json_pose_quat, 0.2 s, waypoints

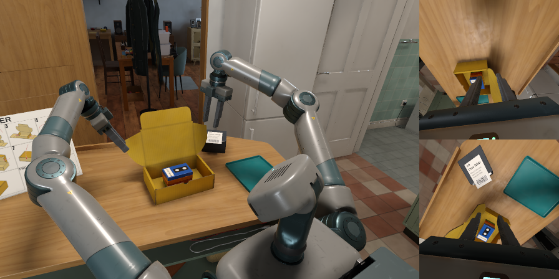R 693 -203 1137, 6 9 -99, -95 -29 -9, 48. L 743 155 1091, -2 -49 -87, 100 -4 0, 43. Base. Camera -177 358 1631, 73 -47 -49, -52 -85 5
{"right": {"position": [0.693, -0.203, 1.137], "rotation": [0.054, -0.803, 0.593, 0.001], "gripper": 0.048}, "left": {"position": [0.743, 0.155, 1.091], "rotation": [0.178, 0.696, 0.671, -0.184], "gripper": 0.043}, "base": [0.000, 0.000, 0.000]}

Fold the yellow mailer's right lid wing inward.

{"right": {"position": [0.729, -0.204, 1.140], "rotation": [0.064, -0.671, 0.736, 0.052], "gripper": 0.044}, "left": {"position": [0.744, 0.155, 1.090], "rotation": [0.182, 0.693, 0.673, -0.182], "gripper": 0.044}}
